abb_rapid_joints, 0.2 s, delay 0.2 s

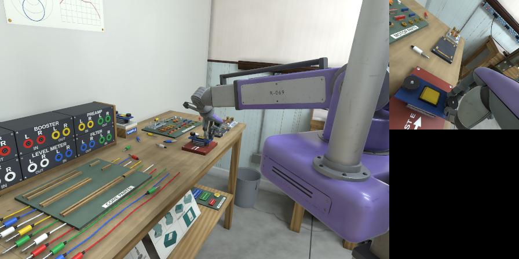R joints -16 77 102 -38 -69 87, 668 74 67, 1 2 -100, 52 -85 -1, 17, tips 15 31 121, 24 62 123, 6 65 123, -8 29 64, -17 31 56. Torso joints 701. Base. Camera -312 568 466, 87 -37 -32, -38 -92 5
MoveAbsJ [-16.1,76.8,101.6,-37.6,-69.5,86.5], vmax, fine, tool0;
g_MoveTo 17.1;
Set_thumb [14.7,31.4,121.4];
Set_index [23.7,62.3,122.8];
Set_middle [6.3,64.6,122.6];
Set_ring [-7.8,28.9,64.0];
Set_little [-17.0,31.3,56.3];
Set_torso [701.3];
Set_base [0.0,0.0,0.0];

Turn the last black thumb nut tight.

MoveAbsJ [-15.8,78.6,199.5,-29.5,-100.6,126.1], vmax, fine, tool0;
g_MoveTo 2.0;
Set_thumb [16.3,47.1,115.6];
Set_index [22.3,53.6,120.9];
Set_middle [5.9,56.3,119.6];
Set_ring [-8.0,29.3,62.6];
Set_little [-16.5,31.3,57.1];
Set_base [0.0,0.2,0.0];
